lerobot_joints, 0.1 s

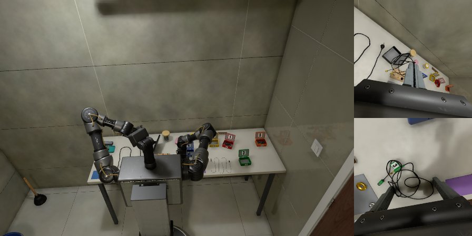R joints 91 23 -125 109 -57 -9 -7, 450 -194 812, 0 0 -100, 0 -100 0, 100. L joints 136 23 -109 140 -67 -27 49, 508 115 1198, 77 -24 -59, 11 -86 50, 2. Torso joints 752. Base. Camera -799 -166 2318, 79 0 -61, -3 -100 -4
{"right_j1.pos": 91.3, "right_j2.pos": 23.3, "right_j3.pos": -124.9, "right_j4.pos": 108.9, "right_j5.pos": -56.8, "right_j6.pos": -9.1, "right_j7.pos": -7.4, "right_grip.pos": 91, "left_j1.pos": 135.8, "left_j2.pos": 22.8, "left_j3.pos": -109.1, "left_j4.pos": 140.5, "left_j5.pos": -67.2, "left_j6.pos": -26.7, "left_j7.pos": 49.3, "left_grip.pos": 2, "t1.pos": 751.7, "forward.pos": 0.0, "left.pos": 0.0, "turn_left.pos": 0.0}

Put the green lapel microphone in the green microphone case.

{"right_j1.pos": 91.3, "right_j2.pos": 23.3, "right_j3.pos": -124.9, "right_j4.pos": 108.9, "right_j5.pos": -56.8, "right_j6.pos": -9.1, "right_j7.pos": -7.4, "right_grip.pos": 86, "left_j1.pos": 135.8, "left_j2.pos": 22.8, "left_j3.pos": -109.1, "left_j4.pos": 140.5, "left_j5.pos": -67.1, "left_j6.pos": -26.7, "left_j7.pos": 49.3, "left_grip.pos": 3, "t1.pos": 751.7, "forward.pos": 0.0, "left.pos": 0.0, "turn_left.pos": 0.0}
